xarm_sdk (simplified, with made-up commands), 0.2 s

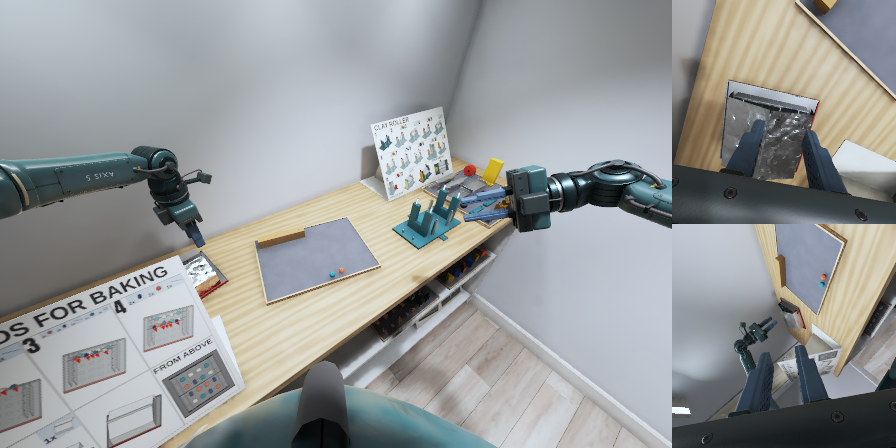R 487 -285 280, 23 89 -40, -45 -27 -85, 24. L 574 339 142, 1 0 -100, -71 -70 0, 40. Base. Camera 113 -3 575, 76 -3 -65, -4 -100 0
right.set_servo_cartesian([487.0, -285.1, 280.2, -115.0, 19.6, -23.2])
right.set_gripper_position(188)
left.set_servo_cartesian([574.3, 338.5, 142.3, -179.9, -0.5, -45.2])
left.set_gripper_position(312)
base.move(0.0, 0.0, 0.0)

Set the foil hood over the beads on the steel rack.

right.set_servo_cartesian([487.1, -285.3, 280.0, -115.0, 19.6, -23.2])
left.set_servo_cartesian([575.8, 304.1, 171.4, -180.0, -0.4, -45.2])
base.move(-0.1, -0.1, 0.0)
